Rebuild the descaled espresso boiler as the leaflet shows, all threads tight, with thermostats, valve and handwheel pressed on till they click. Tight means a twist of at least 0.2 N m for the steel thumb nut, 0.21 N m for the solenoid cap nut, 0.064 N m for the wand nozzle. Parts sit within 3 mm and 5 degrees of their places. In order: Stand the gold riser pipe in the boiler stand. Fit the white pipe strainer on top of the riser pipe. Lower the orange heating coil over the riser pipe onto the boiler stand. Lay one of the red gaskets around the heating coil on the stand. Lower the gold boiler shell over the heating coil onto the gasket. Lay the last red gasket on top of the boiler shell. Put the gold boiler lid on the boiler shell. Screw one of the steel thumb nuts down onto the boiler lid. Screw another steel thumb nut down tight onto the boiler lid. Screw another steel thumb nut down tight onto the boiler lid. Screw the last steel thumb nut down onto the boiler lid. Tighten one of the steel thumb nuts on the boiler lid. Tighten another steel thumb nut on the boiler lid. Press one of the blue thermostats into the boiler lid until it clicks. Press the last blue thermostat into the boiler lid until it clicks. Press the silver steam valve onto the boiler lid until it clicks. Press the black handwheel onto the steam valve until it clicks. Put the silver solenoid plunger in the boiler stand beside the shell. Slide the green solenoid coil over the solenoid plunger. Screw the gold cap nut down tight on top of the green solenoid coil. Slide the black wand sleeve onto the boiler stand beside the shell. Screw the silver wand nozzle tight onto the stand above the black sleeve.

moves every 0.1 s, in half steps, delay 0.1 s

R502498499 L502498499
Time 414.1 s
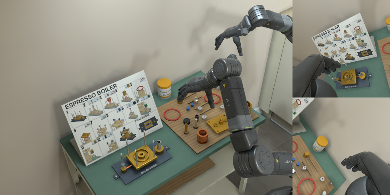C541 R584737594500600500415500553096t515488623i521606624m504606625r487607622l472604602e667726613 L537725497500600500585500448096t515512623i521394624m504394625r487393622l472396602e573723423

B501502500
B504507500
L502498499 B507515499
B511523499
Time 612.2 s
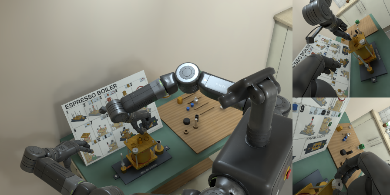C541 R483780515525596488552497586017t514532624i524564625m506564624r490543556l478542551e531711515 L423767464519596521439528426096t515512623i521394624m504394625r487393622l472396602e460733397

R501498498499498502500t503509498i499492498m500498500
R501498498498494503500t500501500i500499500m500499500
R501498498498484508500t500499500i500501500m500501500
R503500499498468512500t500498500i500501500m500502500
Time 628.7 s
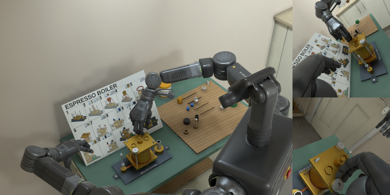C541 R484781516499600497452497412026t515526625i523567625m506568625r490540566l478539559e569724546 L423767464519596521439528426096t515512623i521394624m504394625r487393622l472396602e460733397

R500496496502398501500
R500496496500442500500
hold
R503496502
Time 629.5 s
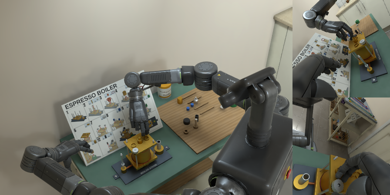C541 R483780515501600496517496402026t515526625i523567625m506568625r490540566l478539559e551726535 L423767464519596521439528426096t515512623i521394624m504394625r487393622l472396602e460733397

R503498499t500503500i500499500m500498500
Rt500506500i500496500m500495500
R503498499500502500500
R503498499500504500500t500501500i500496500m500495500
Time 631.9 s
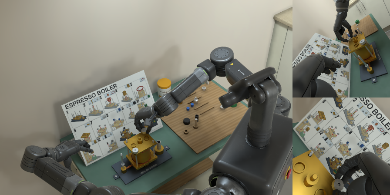C541 R484781515497600501426497568017t514532624i524563625m506563625r490543556l478541551e566718545 L423767464519596521439528426096t515512623i521394624m504394625r487393622l472396602e460733397

R497498498501618498500e399498431
R497498498501620498500e401462423
R498498499502620497500e412444420
R497496501501614498500e427466426
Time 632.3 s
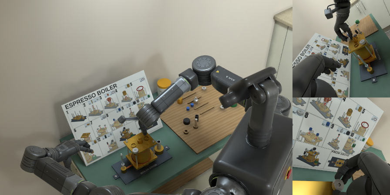C541 R484781515499600503501497600016t514532624i524563625m506563625r490543556l478541551e546717533 L423767464519596521439528426096t515512623i521394624m504394625r487393622l472396602e460733397

R497496501501574498500t506517494
R500498500500530500500
hold
hold
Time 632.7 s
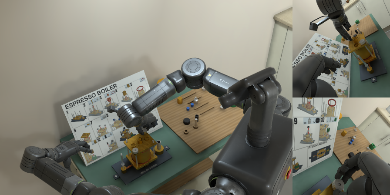C541 R483781515501600503552497585016t514532624i524563625m506563625r490543556l478541551e537713523 L422767464519596521439528426096t515512623i521394624m504394625r487393622l472396602e460733397

hold
R499496502t503508498i499496499m500496499
R499496502499496497500t500499500i500499500m500499500
R499498502499484497500i500501500m500501500
R502498501500466500500t500499500i500502500m500501500
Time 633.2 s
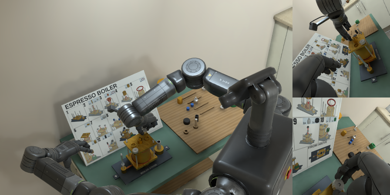C541 R483781515502600503551496586018t514531624i524564625m506564625r490543556l478541551e537713523 L423767464519596521439528426096t515512623i521394624m504394625r487393622l472396602e460733397

R503498499500434500500t500499500i500503500m500502500
R504496500500404500500t500498500e543464541
R506496501500390500500i500499500m500501499
R507496499500384500500t500499500i500499500
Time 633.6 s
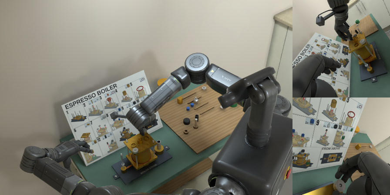C541 R483781515500600504511496599023t514529624i524566625m506566625r490543556l478541551e543709529 L422767464519596521439528426096t515512623i521394624m504394625r487393622l472396602e460733397

R507498499500384500500e582482558
R504498500500386500500t501499500r500499502l500499501
R503498502500386500500t501498500i500501500r500496504l501498505e591488550
R503498502500386500500r500497504
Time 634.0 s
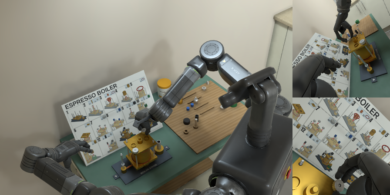C541 R484781515498600503435497576024t514528624i524565625m506567625r490543556l478541551e559704541 L423767464519596521439528426096t515512623i521394624m504394625r487393622l472396602e460733397

R503496502499402502500i500502500r500499506l500499503
R502498501497416501500m500501500r500500505l500500502e543482513
R501500503498426499500m500501501l500500502e515462497 Le502500501
R499496502500436500500r500500502
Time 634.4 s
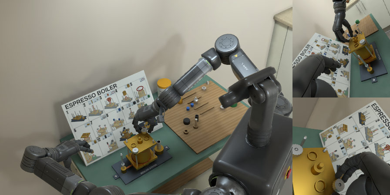C541 R484781515497600501401497514026t514526624i524567625m506567625r490540563l478539556e573702547 L423767464519596521439528426096t515512623i521394624m504394625r487393622l472396602e460733397

R499498502499448502500r500500502l500500502
R497494501499454502500e506514506
R500496500499456502500l501500502e512552516
R503498499500454500500e517572519
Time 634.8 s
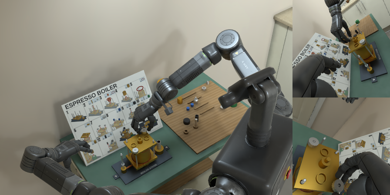C541 R484781515497600499403497474027t514526624i524568625m506568625r490540566l478539558e574698546 L422767464519596521439528426096t515512623i521394624m504394625r487393622l472396602e460733397

R503500499500444500500e512594516
R500498500500432500500e494600506
R502500501500422500500e478598494
R500496500501410503500e452580480
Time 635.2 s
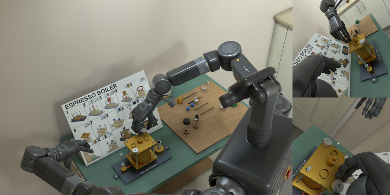C541 R484781515498600498420497440027t514526624i524568625m506568625r490540566l479539559e576715549 L423767464519596521439528426096t515512623i521394624m504394625r487393622l472396602e460733397

R501498498499396502500
R499498497500386500500
R499496497500386500500e387500436
R499494497500418500500
